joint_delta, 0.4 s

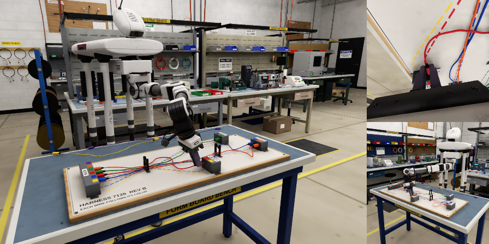R joints -2 95 100 49 97 96 59, 895 -185 55, 10 33 -94, -97 26 -1, 11. Torso joints 614. Base. Camera 1488 -805 437, -71 66 -25, 68 73 -1

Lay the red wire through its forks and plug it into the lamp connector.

R486501501505501497508489 B500500500
